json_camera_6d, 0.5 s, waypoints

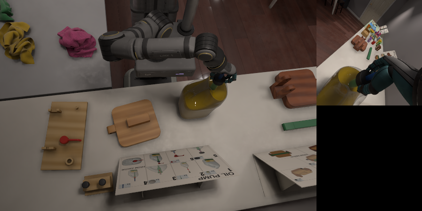R 231 -102 801, -6 35 94, 99 11 3, 40, tips 13 9 105, 18 61 106, 3 61 106. Base. Camera 1020, 6 -35 -93
{"arm": {"position": [0.231, -0.102, 0.801], "rotation": [0.090, -0.931, 0.353, 0.994, 0.108, 0.029], "gripper": 0.040, "thumb": [0.013, 0.009, 0.105], "index": [0.018, 0.061, 0.106], "middle": [0.003, 0.061, 0.106]}, "base": [0.000, 0.000, 0.000]}

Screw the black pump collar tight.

{"arm": {"position": [0.230, -0.100, 0.801], "rotation": [0.939, -0.296, 0.176, 0.339, 0.886, -0.317], "gripper": 0.021, "thumb": [0.015, 0.039, 0.098], "index": [0.017, 0.042, 0.100], "middle": [0.004, 0.048, 0.102]}, "base": [0.000, 0.000, 0.001]}
